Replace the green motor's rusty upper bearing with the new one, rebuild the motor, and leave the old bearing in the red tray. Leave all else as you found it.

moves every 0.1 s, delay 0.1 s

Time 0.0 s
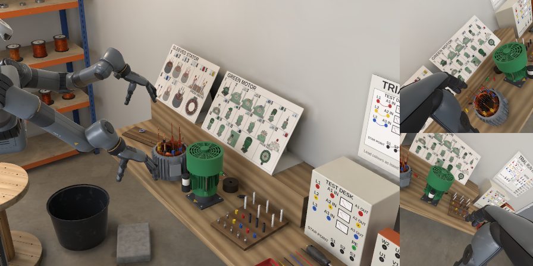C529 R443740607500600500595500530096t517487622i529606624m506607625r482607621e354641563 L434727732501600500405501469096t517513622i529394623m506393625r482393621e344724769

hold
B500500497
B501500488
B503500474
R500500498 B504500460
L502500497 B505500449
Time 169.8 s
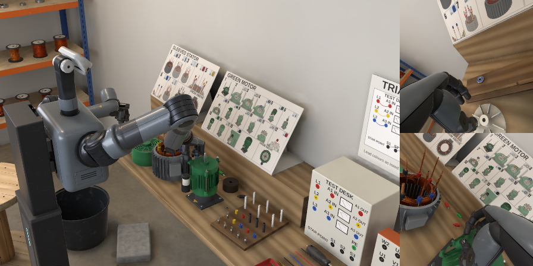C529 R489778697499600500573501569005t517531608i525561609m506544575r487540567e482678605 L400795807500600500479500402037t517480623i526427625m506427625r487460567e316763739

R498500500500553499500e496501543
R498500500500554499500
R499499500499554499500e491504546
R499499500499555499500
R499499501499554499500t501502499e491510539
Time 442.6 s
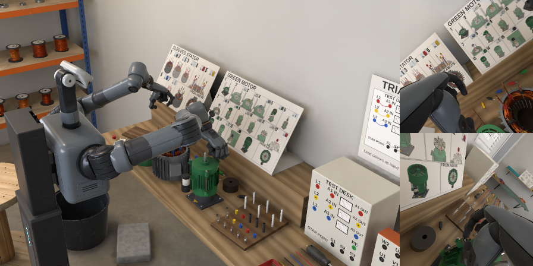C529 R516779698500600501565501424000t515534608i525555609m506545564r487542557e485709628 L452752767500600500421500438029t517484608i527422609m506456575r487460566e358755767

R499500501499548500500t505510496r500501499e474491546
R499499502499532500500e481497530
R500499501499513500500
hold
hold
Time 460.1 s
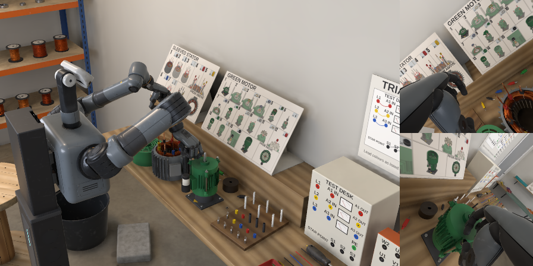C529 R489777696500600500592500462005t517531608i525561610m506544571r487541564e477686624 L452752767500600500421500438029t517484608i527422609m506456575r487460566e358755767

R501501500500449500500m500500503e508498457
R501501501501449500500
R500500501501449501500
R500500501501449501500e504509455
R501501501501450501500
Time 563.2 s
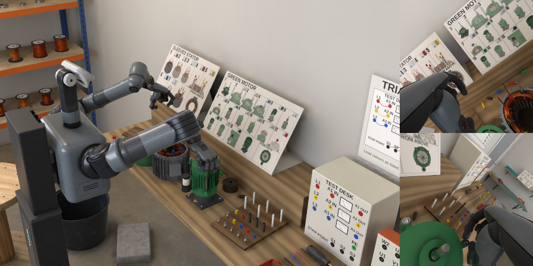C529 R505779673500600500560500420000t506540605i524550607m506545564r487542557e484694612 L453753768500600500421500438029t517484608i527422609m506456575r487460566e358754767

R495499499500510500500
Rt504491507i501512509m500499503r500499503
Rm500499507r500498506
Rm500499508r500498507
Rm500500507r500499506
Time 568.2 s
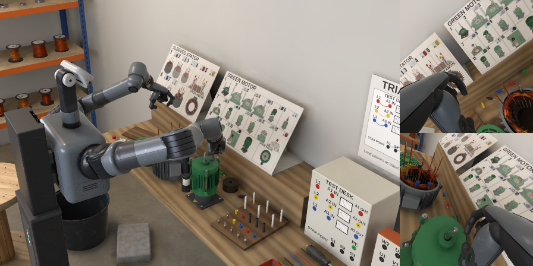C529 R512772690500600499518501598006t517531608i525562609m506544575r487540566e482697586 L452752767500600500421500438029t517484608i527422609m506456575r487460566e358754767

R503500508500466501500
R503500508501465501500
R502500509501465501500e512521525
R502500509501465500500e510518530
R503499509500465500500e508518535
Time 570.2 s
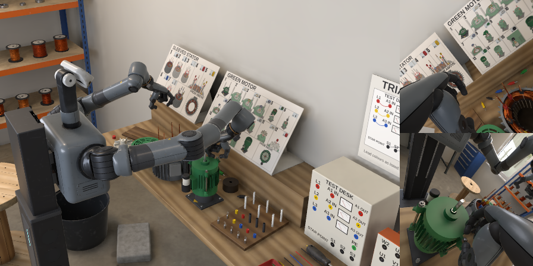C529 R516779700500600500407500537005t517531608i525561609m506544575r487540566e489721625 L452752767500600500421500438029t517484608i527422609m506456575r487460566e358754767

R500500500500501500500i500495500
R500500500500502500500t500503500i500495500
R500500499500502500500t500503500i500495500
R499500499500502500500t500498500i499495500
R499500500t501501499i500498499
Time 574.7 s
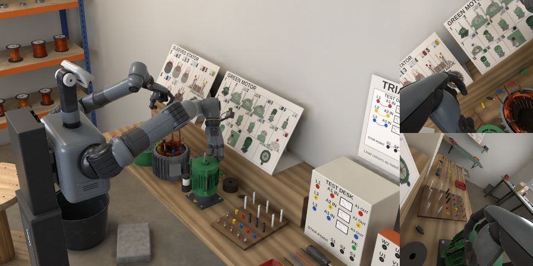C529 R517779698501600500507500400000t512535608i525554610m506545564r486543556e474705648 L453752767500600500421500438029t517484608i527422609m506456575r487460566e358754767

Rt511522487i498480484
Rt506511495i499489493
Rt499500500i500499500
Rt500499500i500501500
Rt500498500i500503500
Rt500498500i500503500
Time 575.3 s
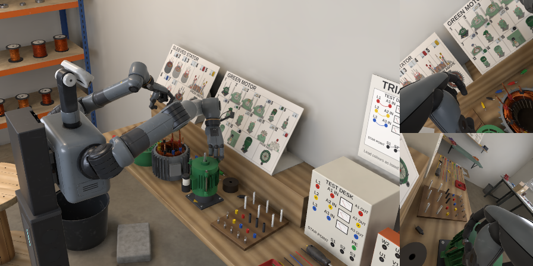C529 R516779698501600500507500400000t512534608i525554610m506545564r486543556e474705648 L452752767500600500421500438029t517484608i527422609m506456575r487460566e358754767

R500500500t501496500i501506500m500499502r500499502
Rt503496499i501506499m500500506r500498506
Rt504498499m500498507r500497507
Rm500499507r500498506
Rt502501500m500500505r500499505
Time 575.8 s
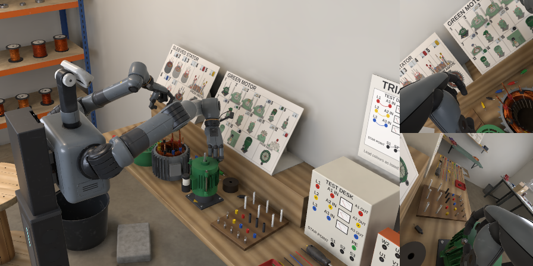C529 R516779698500600500507500400006t515530607i525561609m506544569r487541561e474705648 L452752767500600500421500438029t517484608i527422609m506456575r487460566e358754767

R500496500m500501504r500500503
R500491500t501500500e496493501
R495486500t501500500e493486501
R487484500r500500501e492481499
R482487499500494500500
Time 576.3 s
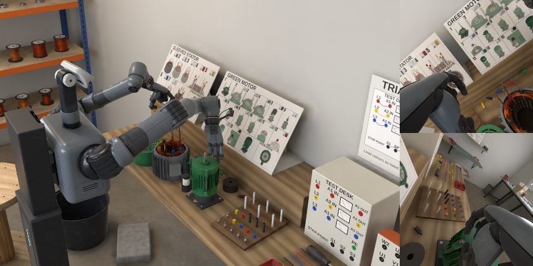C529 R514774698500600500508500400006t517531607i525562609m506544575r487540566e472699648 L452752767500600500421500438029t517484608i527422609m506456575r487460566e358754767

R481494499500483500500
R485499498500474501500
R491500499500469501500
R494500499500467500500e499481483
R495500499500466500500e502484479
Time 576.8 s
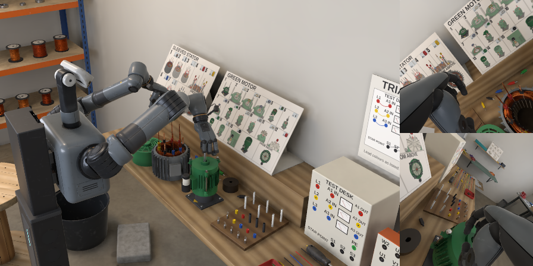C529 R507772698500600500546500411006t517531607i525562609m506544575r487540567e471689640 L452752767500600500421500438029t517484608i527422609m506456575r487460566e358754767

R495500499500466500500e505488476
R495500500501467500500e505489476
R495500499500467500500e503489475
R495500499500467501500e503490474
R494500500500467501500
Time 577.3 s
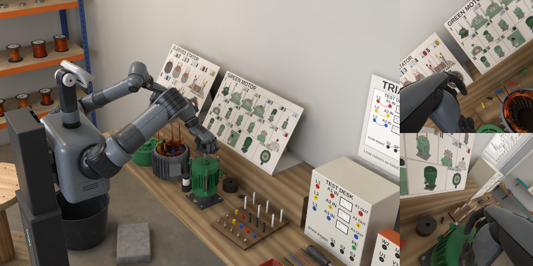C529 R504772697500600500590499456006t517531607i525562609m506544575r487540567e473683627 L452752767500600500421500438029t517484608i527422609m506456575r487460566e358755767

R495499500501466500500
R495500499501466500500
R495500499500467501500e505498470
R495501499500467501500e504500470
R495500500501466500500e504503469
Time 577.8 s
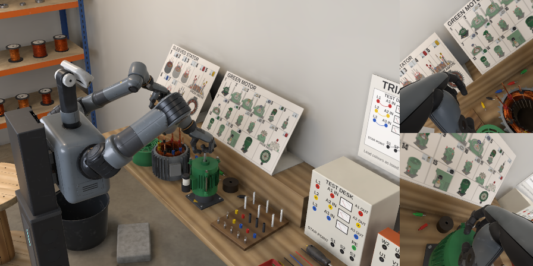C529 R501772697500600499598500518006t517531607i525562609m506544575r487540567e476681611 L452752767500600500421500438029t517484608i527422609m506456575r487460566e358754767

R495500499501466500500e504506469
R495500499500467501500e505509471
R495500499500467501500e506511473
R495500500501466501500e504510476
R495500500501466501500e504512479
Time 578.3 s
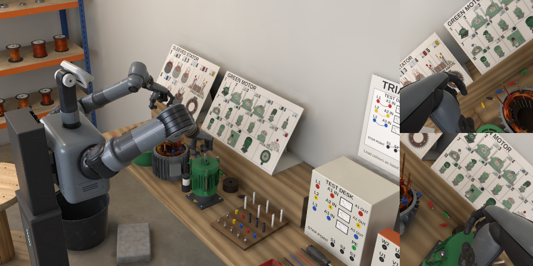C529 R498772697500600500569500572006t517531607i525562609m506544575r487540567e478685596 L452752767500600500421500438029t517484608i527422609m506456575r487460566e358754767

R495500500500467500500
R495500500500467500500
R496499500500468500500e501502498
R495500500500468500500e510518494
R495500500500467500500e515530493
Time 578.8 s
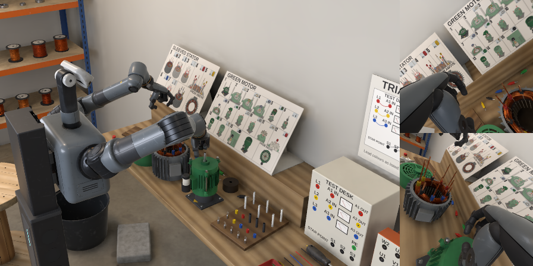C529 R495772697500600500516500599006t517531607i525562609m506544575r487540567e480690592 L452752767500600500421500438029t517484608i527422609m506456575r487460566e358754767

R495501499500466500500
R494500499500465501500
R493499500500465501500
R493500501500466501500
R494500500500466500500e509517521
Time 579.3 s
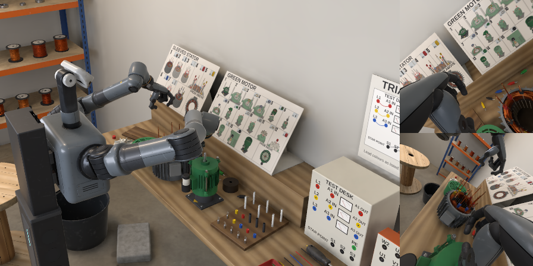C529 R493772697500600500455500589006t517531607i525562609m506544575r487540567e487705594 L452752767500600500421500438029t517484608i527422609m506456575r487460566e358754767

R494500500500466500500e507513524
R494500500500466500500e506513526
R495501500500465500500e504512528
R495500500500466500500e502509529
R495500500500466500500e501509530
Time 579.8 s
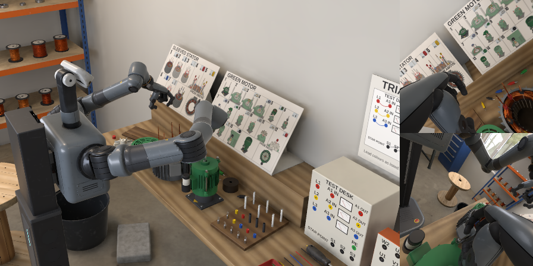C529 R490772697500600500410500544006t517531607i525562609m506544575r487540567e490711608 L452752767500600500421500438029t517484608i527422609m506456575r487460566e358755767

R495502500500468500500e499507528
R495506499500472500500
R496508500500479500500
R498510500499489499500
R500511499
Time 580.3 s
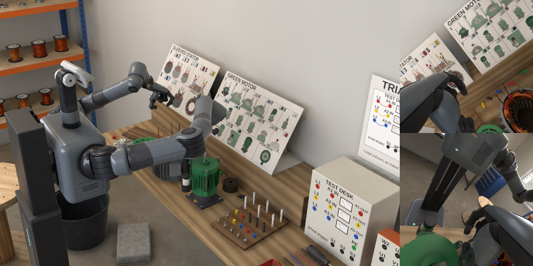C529 R487774697499600501400499498006t517531607i525562609m506544575r487540567e489715618 L452752767500600500421500438029t517484608i527422609m506456575r487460566e358754767

R500511499500500500500
R500508500
hold
hold
hold
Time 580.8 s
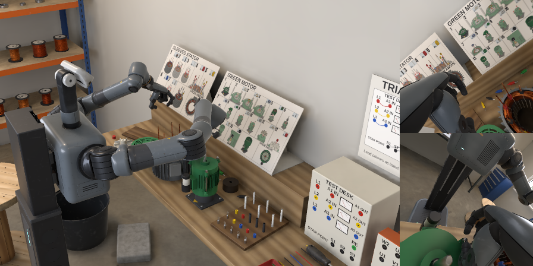C529 R487779697500600500400500496006t517531607i525562609m506544575r487540567e489717619 L452752767500600500421500438029t517484608i527422609m506456575r487460566e358754767

R500500500500501500500t500504500i500495500
R500500500500502500500
R500500499500502500500t500504500i500495500
Rt500503500i500495500
R500500500500502500500t500498500i499495500
Ri499495500
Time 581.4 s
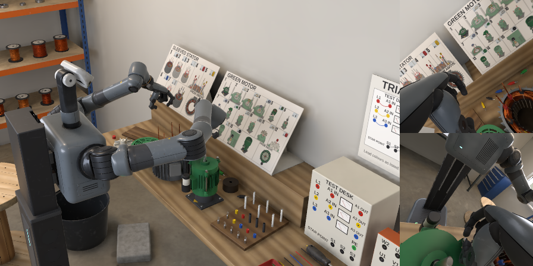C529 R487779697500600500400500498000t517534608i525555609m506544575r487540567e490717619 L452752767500600500421500438029t517484608i527422609m506456575r487460566e358754767

R500500500500502500500t501503499i500497498
Rt501505498i500497497m500500499r500500498
R501501500500502500500t501507498i500495497m500500497
R500501500500505500500i500494497r500500497
R500501500500523500500t501507498i500493496m500500497e502494481
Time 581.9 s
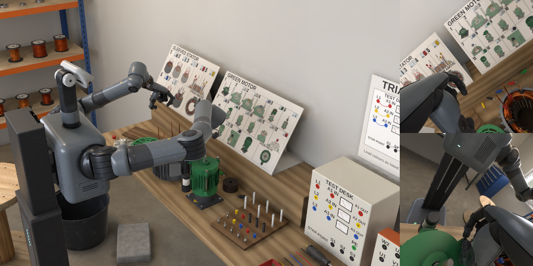C529 R487779697500600500400500502000t517534607i525555609m506544573r487540565e490717617 L452752767500600500421500438029t517484608i527422609m506456575r487460566e358754767

R501501501500543500500t501507497i500492495m500500498r500501498
R502501500500552500500t501508497m500500498r500501498e499483456
R502501500500553500500t501509496i499491495
R502501499499552500500
R502501499500549500500e487469472
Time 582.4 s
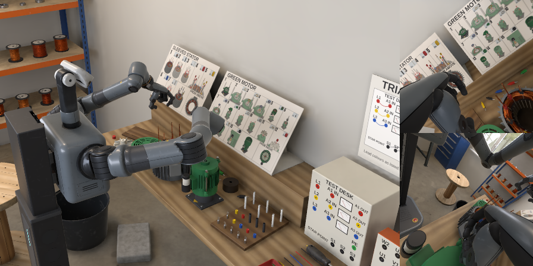C529 R488779697500600500426500567000t517534607i525554609m506544570r487541562e489710601 L452752767500600500421500438029t517484608i527422609m506456575r487460566e358754767

R502501499500542500500t501510496i499490494m500500499r500500499
R501501499500532500500t502511495i499489493
R501501499500527499500e487471500
R502501498500526499500t502512494i499488492m500500499r500500499
R501501498500526500500e493486499
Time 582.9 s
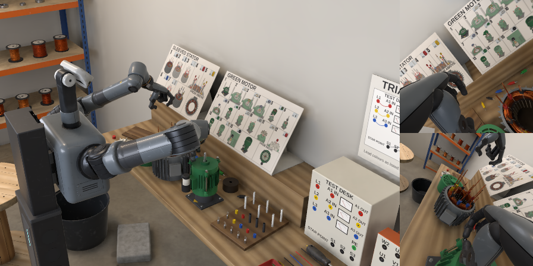C529 R488779697500600500493500600000t517534608i525554609m506544569r487541561e481691594 L452752767500600500421500438029t517484608i527422609m506456575r487460566e358754767

R500501498500527500500t502513493i499487491m500500499e502508491
R500501498500528500500e509524487
R500500498500529500500t503514493i499486491m500500499r500501499e510527491
R500500498500537500500
R500500498500547499500t503515492i499485490m500500499
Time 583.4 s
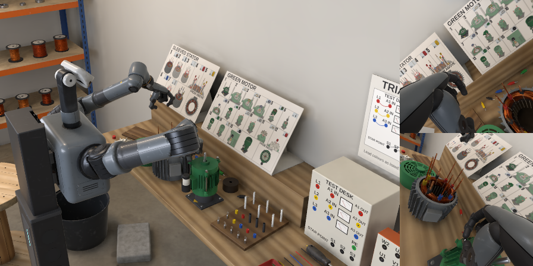C529 R489779697499600500544501590000t517535608i525555610m506544568r487542560e484699590 L452752767500600500421500438029t517484608i527422609m506456575r487460566e358754767

R500500498500553499500
R500501498500553500500t504516491i499484489m500500499r500500499e504497541
R500501498499539499500t504517491i499483488
R500500498499517499500
Rt504518490i498482487m500500499r500500499
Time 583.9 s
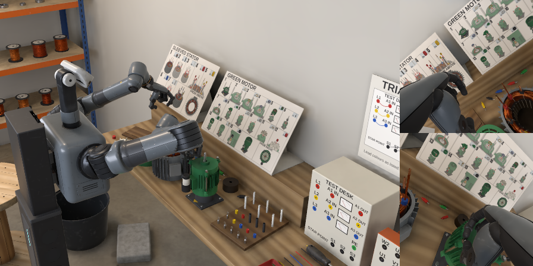C529 R489779696500600500595500531000t516535608i525555610m506544566r487542559e486699605 L452752768500600500421500438029t517484608i527422609m506456575r487460566e358754767

hold
Rt504519489i498481486
Rt504520488m500501499
R500501499499501500500
R500501499500502500500t505521487i499480484r500501499
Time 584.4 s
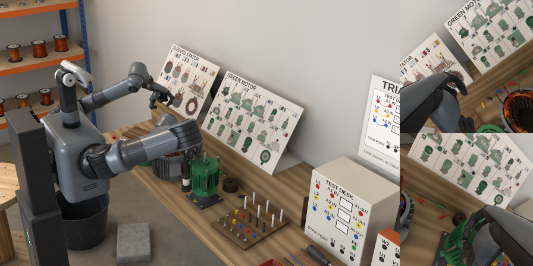C529 R489779696500600500595500530000t517535608i525554610m506545565r487542558e486699605 L452752767500600500421500438029t517484608i527422609m506456575r487460566e358754767

R500501498500515500500
R500501498500533500500
R499501498499543500500t505522486i498479483m500500499r500500499e496500539
R499501498499546500500
R499501498500546500500
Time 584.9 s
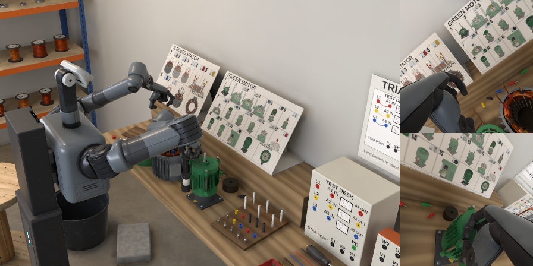C529 R488779696500600500598500482000t516535608i525555610m506545564r486543557e485700620 L452752768500600500421500438029t517484608i527422609m506456575r487460566e358755767

R498501498500546500500e492502534
R498501498499546500500e484489535
R498501498499546500500e476479536
R497501498499532500500e480483525
R497500497500514500500
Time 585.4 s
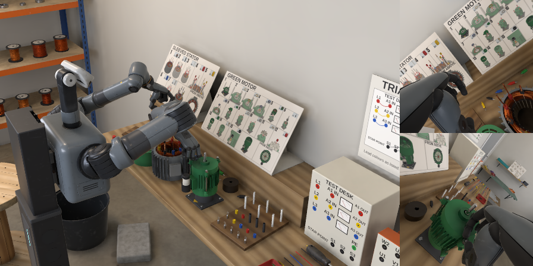C529 R488779696500600500553500415000t512535608i525554610m506545564r486543557e477695636 L452753768500600500421500438029t517484608i527422609m506456575r487460566e358755767

R497500497500503500500
Rt511522486m500500499
hold
Rt511520488i499481486
Rt505510495i499491494
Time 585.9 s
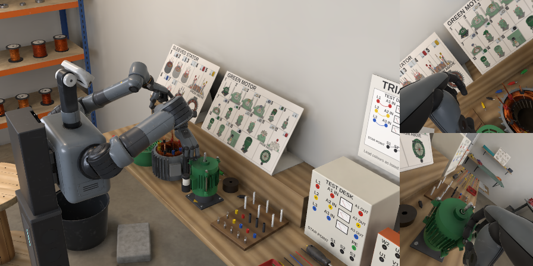C529 R488779696500600500547500412000t512535608i525554610m506545563r486543557e476694637 L453753768500600500421500438029t517484608i527422609m506456575r487460566e358754767

R497500497500498500500t500499500i500501500m500500501e497494501
Re494491502
R497501497500498500500t499498500i500502500
R499500499501497500500t499497500i500503500e496494500
R501500500500497500500t500495500i501505500
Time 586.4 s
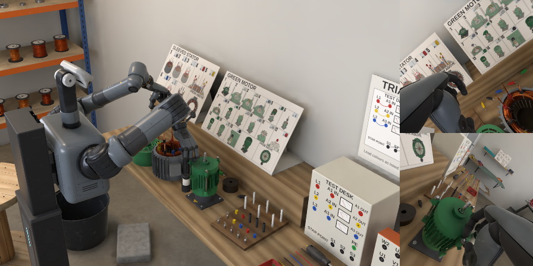C529 R487779695500600500549500413001t511533608i525556610m506545564r486543557e474691637 L452752767500600500421500438029t517484608i527422609m506456575r487460566e358754767

R502500501500485500500t503497500i501506500m500499505r500498504
R502500500500468500500t504499500m500498507r500499505
R501499499500458500500t504501500i500502499m500499508r500499505
R501500499501455501500t503501500m500500506r500499506
R502500500501455501500r500499505
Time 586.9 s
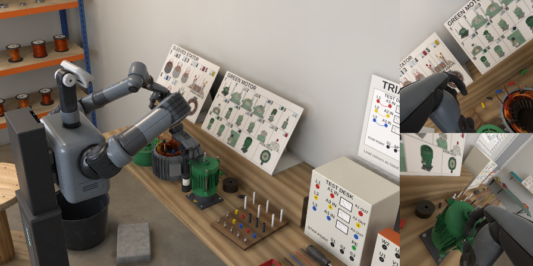C529 R488779695500600500588500453005t516531608i525561609m506543572r487541563e476688629 L452752767500600500421500438029t517484608i527422609m506456575r487460566e358754767

R502500501501455500500m500500502
R500500500500468500500t501500500r500500502
R499500500500487500500m500500501
hold
hold
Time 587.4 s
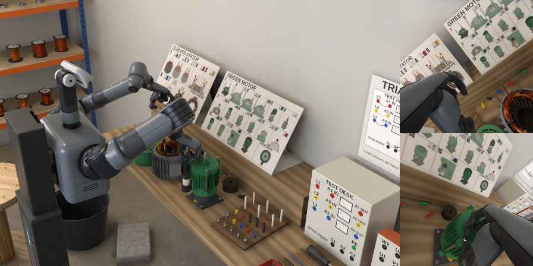C529 R488779695500600500600500497005t517531608i525561609m506544575r487540567e479687618 L452752767500600500421500438029t517484608i527422609m506456575r487460566e358754767

hold
hold
Rt500504500i499496500
R500499500500501500500t500505500
R500499500500502500500i499495500
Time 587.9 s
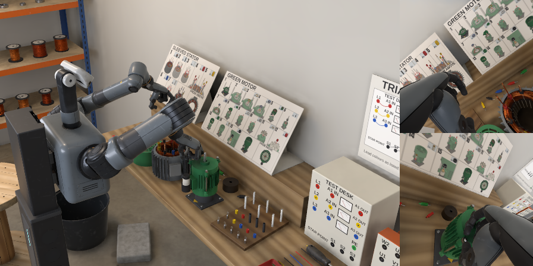C529 R488779696500600500600500496001t517534608i525559609m506544575r487540567e479687618 L452752767500600500421500438029t517484608i527422609m506456575r487460566e358754767

Rt500499500i499495500
R501500500500502500500i499495500
Rt501499499i500499500
R500501500500502500500t502509496i500494496m500500499r500500499
Rt503518491i499488490m500500497r500500497
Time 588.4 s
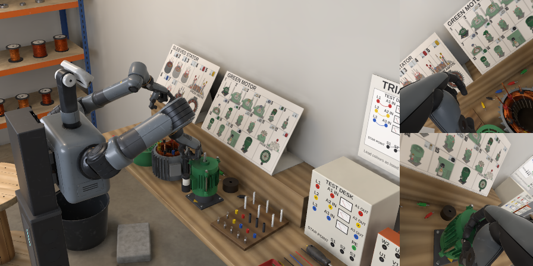C529 R489779696500600500600500493000t517533608i525554609m506544575r487540566e479687619 L452752767500600500421500438029t517484608i527422609m506456575r487460566e358754767

R499500500500501500500t504523487i499482486
R500500499500505500500m500500497r500500497
R500500499500523500500t504523487i498480485m500500497r500500497
R499501499500538500500m500500497r500500497
R499501499500529500500t506523486m500500497r500500497e495503522
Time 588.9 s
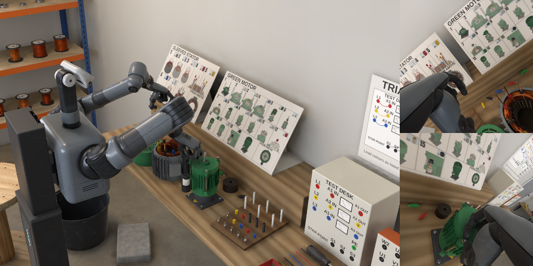C529 R488779696500600500593500463000t514535608i525554609m506544570r487540562e478689626 L452752767500600500421500438029t517484608i527422609m506456575r487460566e358754767

hold
Rm500500497r500501497
hold
R499501498499500500500
Ri499480484m500500497r500501498 Lt500502504i500497505m500500505
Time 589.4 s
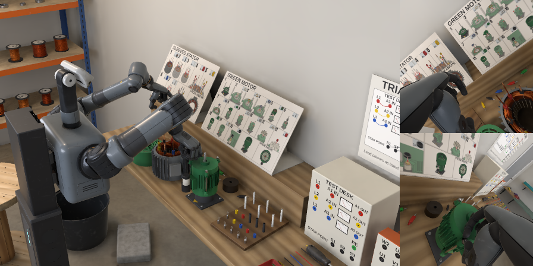C529 R488779696500600500589500454000t513536608i525555609m506544566r487541558e477688628 L452752767500600500421500438029t517484608i527422609m506456575r487460566e358754767

Lt500508511i501488512m500496521
Lt500519515i502478514m500475542
Lt500525510i502476508m500451543
Li501485502m500442527
Lm500462508
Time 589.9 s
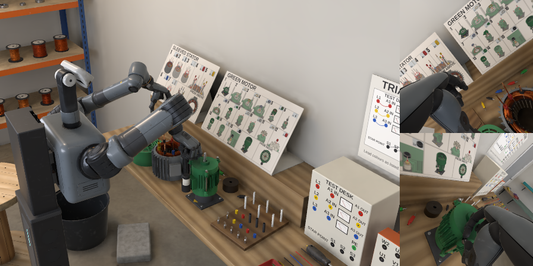C529 R488779696500600500589500454000t513536608i525555609m506544564r487542556e477688628 L452752768500600500421500438080t517506623i529396624m506424622r487460566e358754767

Lt500504499i500499500m500479500
hold
Lm500496500
Rt507517490i499484488m500501500r500501500 Lt500498501i500503501m500504500
Rt503506498i500494497r500501500 Lt500492502i499508501m500510500
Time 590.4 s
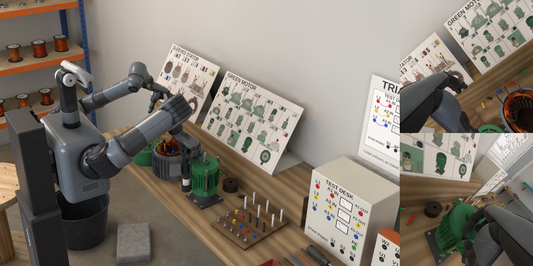C529 R488779696500600500589500454000t513536608i525555609m506544564r486542556e477688628 L452752768500600500421500438096t517512622i529396624m506394624r487460566e358754767

Rt500499500i500501500m500499500r500499500 Lt500489501i499512500m500512500
Rt500498500m500499500r500499500 Lt500489501i499510500m500512500
Rt499498500i500502500 Lt500488500m500512500
Rt499497500i500503500 Lt500489500i499506499m500512500
Rt500495500i500507500m500500502r500500502 Lt500488500i499509499m500512500
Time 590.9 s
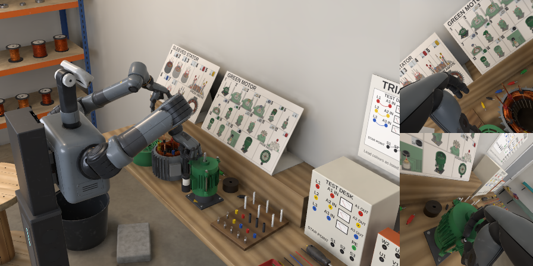C529 R488779695500600500589500454000t513534608i525556609m506544564r487542556e477689628 L452752767500600500421500438067t517495624i527410625m506413624r487460566e358754767

Rt502497500m500500506r500499505 Lt500489500i499510500m500512500
Rt503498500m500501507r500499507 Lt500490500i499512500m500510500
Rt503500500i500501500m500500506r500498506 Lt500491500i500505500m500505500
Rm500500505r500499505 Lt500498500i500505500m500503500
Rm500500504 Lt500497500i500504500
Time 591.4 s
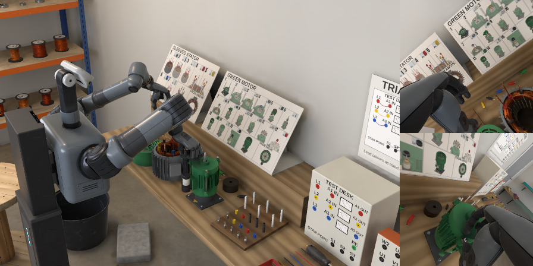C529 R488779695500600500589500454006t516530608i525562609m506544571r487540564e477689628 L452752767500600500421500438041t517482624i526423625m506426624r487460566e358754767

Rr500500502 Lt500499500i500502500m500502500
Lt501492498i500505499m500505499r500500498
R500499500m500500501 L498502501500499500500t500498500i500502500m500501500r500500501
R501494500 L487514509500495500500t500501500i500501500m500499500r500500501
R501488499 L475526518500491500500t499503501
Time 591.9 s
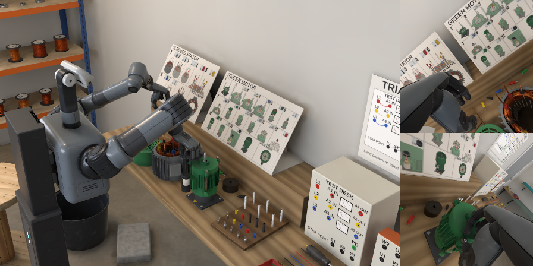C529 R488778695500600500589500454006t517531608i525562609m506544575r487540566e477688628 L450755769500600500423500436034t517478623i526428625m506428624r487460567e355756766

R503482495500499500500 L468532523500489500500i500499500
R509479488500497500500 L467533524500488500500
R520480476500495500500 L469532522500488500500
R529482464500494500500 L470533522500488501500
R533483459500493500500e501494447 L470532521500489501500
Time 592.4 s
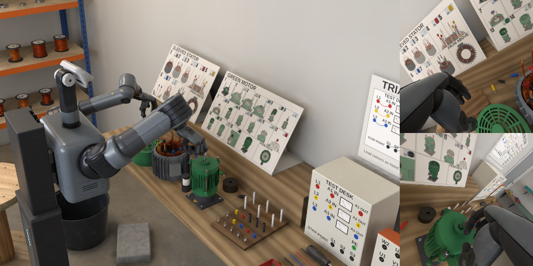C529 R496768686500600500592500460005t517531608i525561609m506544575r487540566e478684613 L433772782500600500439500421037t516480624i526427625m506427624r487459567e335763759

R534484459500492500500e498497445 L470533522501489500500
R532483460500492500500e496502446 L469533523501488500500
R531482460500493500500e493506446 L468534524500488501500
R532483459500493500500e490509449 L468533523500488501500
R532484460500493500500 L469532522500488500500
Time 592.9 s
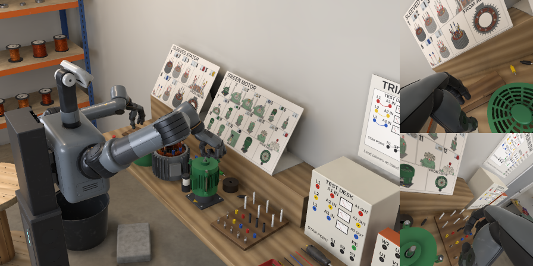C529 R513759664500600500596501473006t517531608i525562609m506544575r487540566e475686583 L417790794500600500457500410037t516480624i526427625m506427624r487459567e321768749

R532483460499492499500 L469532523500488500500
R532484460499492499500 L470533523501489500500
R533487459500493500500 L469534523501488500500
R533492459500493500500 L470531521500489500500
R533496459500492500500 L482518513500493501500
